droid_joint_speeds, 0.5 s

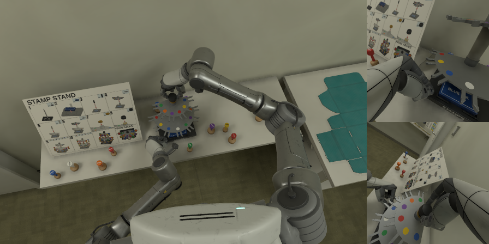R joints 50 37 -40 104 71 -75 -11, 638 -69 241, -1 0 -100, 31 95 0, 16, tips 15 29 134, 16 74 135, 7 47 76, -11 43 68. L joints 11 12 -57 96 -34 -70 128, 552 3 32, 46 -47 -76, -71 -70 0, 0, tips 18 -45 134, 19 -55 135, 7 -49 68, -11 -46 60. Torso joints 813. Base. Camera 81 28 1144, 43 -11 -90, -25 -97 0

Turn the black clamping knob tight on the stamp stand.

[-0.16, -0.31, -0.13, 0.25, -1.44, -0.66, 1.96, 0.99, -0.001, 0.002, -0.001, 0.000, 0.000, 0.000, 0.000, 0.000, -0.009, 0.000, 0.002, -0.007, 0.00, 0.00, 0.00, 0.00, 0.00, 0.00, 0.00, 1.00, 0.000, 0.005, -0.002, 0.000, -0.005, 0.002, 0.000, 0.000, 0.000, 0.000, 0.000, 0.000, 0.000, 0.000, 0.000, 0.000]
